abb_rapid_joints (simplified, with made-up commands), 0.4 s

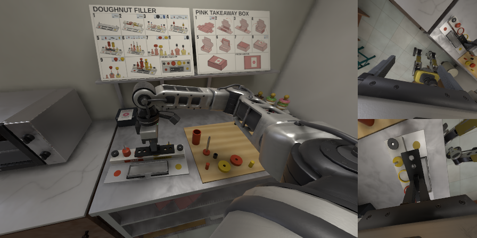R joints 76 44 -74 111 -97 99 6, 409 -165 137, 0 0 -100, -86 51 0, 11. L joints 160 39 -119 94 -38 107 -131, 330 200 468, 0 0 -100, 0 -100 0, 110. Torso joints 437. Base. Head -38 36. Camera 109 -53 486, 64 -49 -59, -61 -79 0
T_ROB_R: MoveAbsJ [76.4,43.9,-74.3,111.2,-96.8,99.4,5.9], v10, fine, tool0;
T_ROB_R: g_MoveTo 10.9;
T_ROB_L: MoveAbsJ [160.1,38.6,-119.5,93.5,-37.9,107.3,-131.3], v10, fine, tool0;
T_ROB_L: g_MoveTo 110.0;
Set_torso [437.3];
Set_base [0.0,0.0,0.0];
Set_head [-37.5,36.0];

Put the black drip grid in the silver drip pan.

T_ROB_R: MoveAbsJ [71.7,36.8,-78.6,107.4,-103.8,94.5,9.7], v200, fine, tool0;
T_ROB_R: g_MoveTo 0.0;
